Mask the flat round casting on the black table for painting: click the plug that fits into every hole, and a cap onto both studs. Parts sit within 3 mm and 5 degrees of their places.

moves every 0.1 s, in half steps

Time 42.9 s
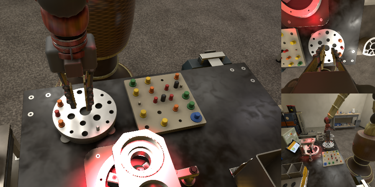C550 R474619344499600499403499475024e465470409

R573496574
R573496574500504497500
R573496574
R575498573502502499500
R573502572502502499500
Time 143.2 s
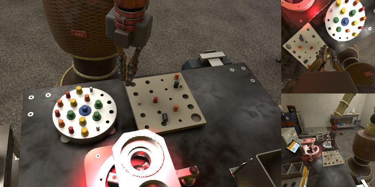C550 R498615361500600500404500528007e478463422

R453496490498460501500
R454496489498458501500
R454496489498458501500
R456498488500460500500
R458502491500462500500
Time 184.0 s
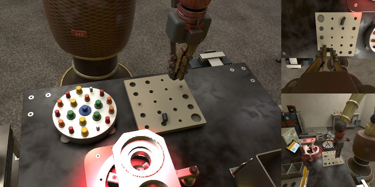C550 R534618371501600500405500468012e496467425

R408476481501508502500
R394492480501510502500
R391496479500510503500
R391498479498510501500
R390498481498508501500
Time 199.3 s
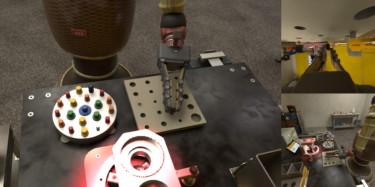C550 R531625347497528404600500496013e503509440

R498506501
R497508503
R498508504499498498500
R500506503
R498502501
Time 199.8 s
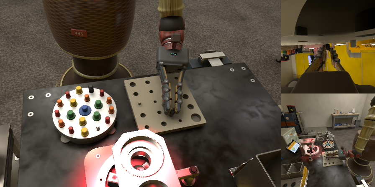C550 R532628347498527404600499497013e504512439

R498500501
R498500501
hold
hold
R498498501500500500510
hold
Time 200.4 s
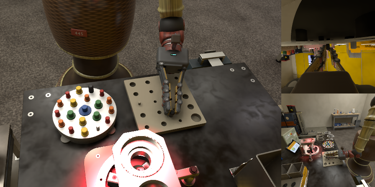C550 R531628347497527404600499497013e504513439

hold
hold
hold
hold
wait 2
R498492501
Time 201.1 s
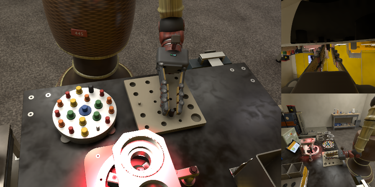C550 R531628347497527404600499497023e504513439

R498486501
R498474501
R498458501
R498452501503502500505
R498460501506506500500
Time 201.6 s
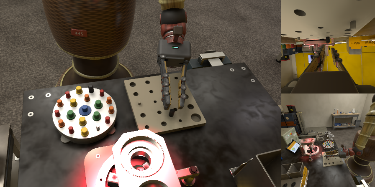C550 R531621347497529404600500496023e502507440

R498472501513510500500
R499478498520518499500
R497482497529522497500
R497488497533524496500
R496494498533526493500
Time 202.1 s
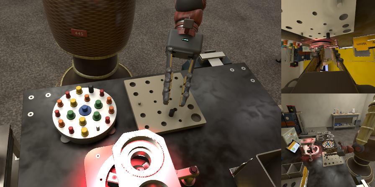C550 R531617346483548414598500480028e502495441

R496498498533526493500
R497500500532526491500
R499498498532526489500
R497498497532526489500
R497498497531526487500
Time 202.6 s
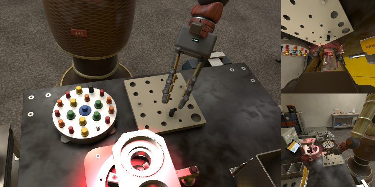C550 R531618346471571436591500459028e504486435

R496500498531526484500
R497498500530524483500
R499496498530524483500
R497498500529524481500
R499498498527526480500
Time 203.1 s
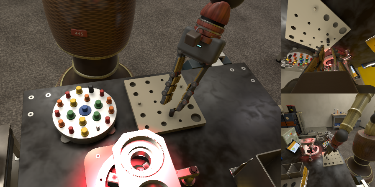C550 R531618345473589463580499440028e504481426

R496498498527526480500
R499496498526526478500
R497498500525524477500
R497500500523524475500
R496506498523524475500
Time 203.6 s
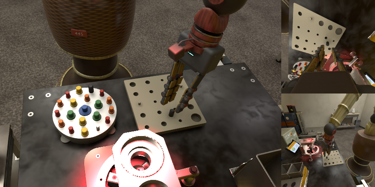C550 R531619345486598488565499424028e499479418

R499512498521524475500
R499520498516520479500
R498520501511516483500
R497514503
R495504504503504495500
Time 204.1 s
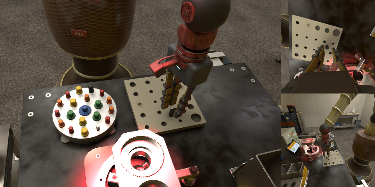C550 R531623344500600499554499416028e495482411

R497498503
R497498503500500500500
hold
hold
hold
R500496503
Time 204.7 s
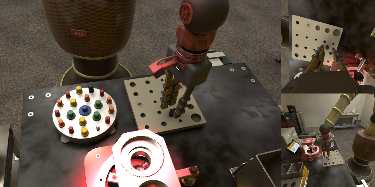C550 R531623344500600500554500416028e495482411

R502498506
R504500507
R502502509
R500504506
R500508503
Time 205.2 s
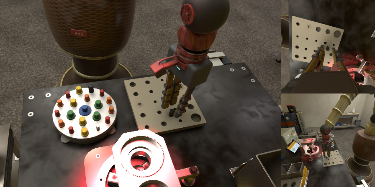C550 R532624345500600500554500416028e496482411

R498510501
R500510503500500500472
hold
R498500501
R498498501
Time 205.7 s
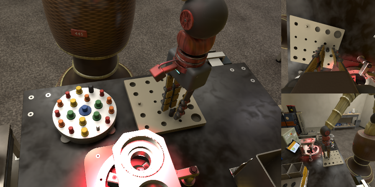C550 R532627345500600500554500416024e496484410

hold
hold
hold
hold
hold
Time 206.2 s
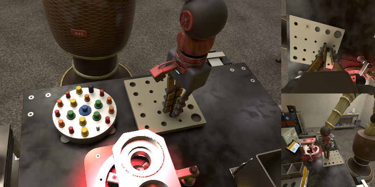C550 R532627345500600500554500416012e496484410

R498476501
R496456501500502500500
R485436497500508500500
R468434493502516499500
R446448483502528499500
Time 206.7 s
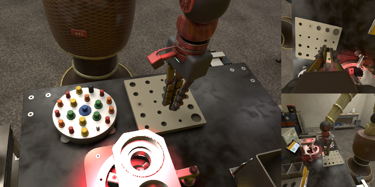C550 R529617344500600499549499413011e493478413

R428470477501536502500
R418488475501538502500
R417494473500538500500
R417496473500540500500
R417496473498540501500
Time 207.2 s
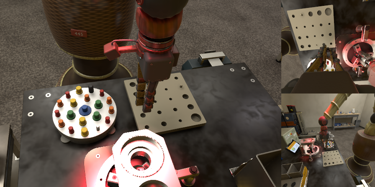C550 R510614338501600500518500402011e482475411

R417496473498540501500
R417498473498538501500
R418500475500538500500
R425502477501538502500
R440504482500534503500
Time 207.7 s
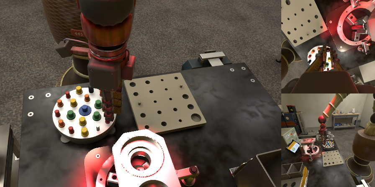C550 R490614331501600500483501401011e473476407

R457506486498528501500
R476504494498518501500
R489502499
hold
hold
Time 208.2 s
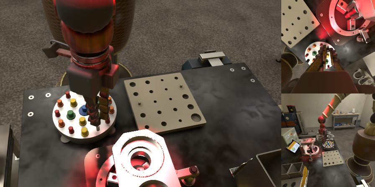C550 R484616329500600500470500405011e471477406

hold
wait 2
R498506501
R497514500500502500500
R497518500
R497514500
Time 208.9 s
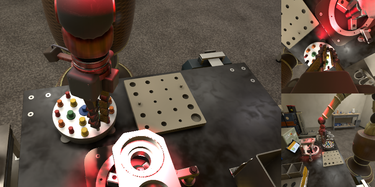C550 R484619328500600500469500405011e471479404

R498510501
R498510504
R498514504
R500520503
R500514500
